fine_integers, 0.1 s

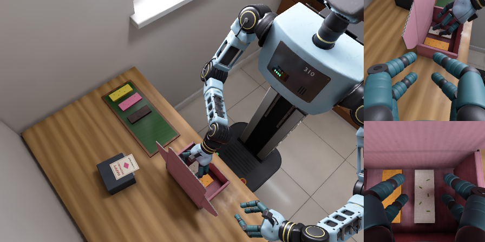R 522 -33 60, 58 0 -81, 0 -100 0, 56, tips 19 -36 131, 19 36 131, -19 36 130, -19 -35 131. L 513 217 196, 24 -73 -64, -95 -31 0, 23, tips 19 20 131, 19 -19 131, -19 -19 131, -19 20 131. Base. Camera 776 160 1079, -32 -33 -89, -77 64 4
52162,-3330,6024,29878,3,9554,5601,1857,-3638,13083,1857,3584,13075,-1857,3570,13046,-1857,-3525,13051,51336,21676,19552,20000,-14471,9302,2296,1856,1968,13115,1857,-1948,13136,-1857,-1949,13135,-1857,1963,13140,0,0,0

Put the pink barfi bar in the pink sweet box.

51245,-5907,11869,29865,5,9522,5620,1857,-3658,13084,1857,3618,13078,-1857,3609,13049,-1857,-3567,13052,51335,21677,19553,20015,-14482,9297,2330,1856,1915,13131,1857,-1983,13145,-1857,-1984,13145,-1857,1993,13149,-5,8,-4
